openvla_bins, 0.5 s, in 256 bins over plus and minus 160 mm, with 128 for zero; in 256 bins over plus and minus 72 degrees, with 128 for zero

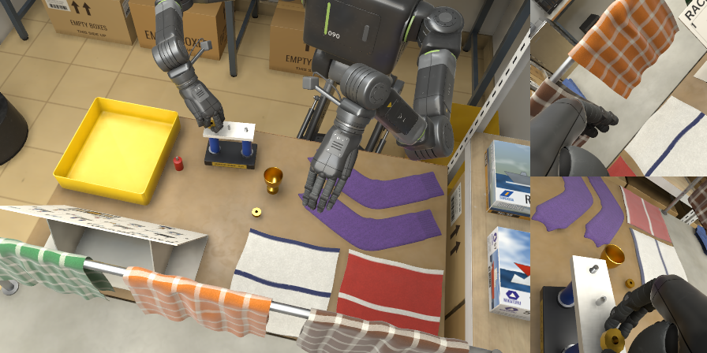R -148 -148 1299, -1 54 84, 74 58 -36, 16, tips 15 30 124, 24 61 126, 7 61 125, -10 43 56, -22 42 51. L 117 9 982, -1 54 84, 50 -73 47, 96, tips 15 12 123, 21 -106 124, 4 -106 125, -13 -107 122, -28 -104 102. Base. Camera 1173, 1 -54 -84

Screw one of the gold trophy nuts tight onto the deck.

127 129 128 127 146 156 3 128 128 128 128 128 128 128 128 128 128 128 128 128 128 128 128 128 128 128 128 128 255 128 128 128 128 128 128 128 128 128 128 128 128 128 128 128 128 128 128
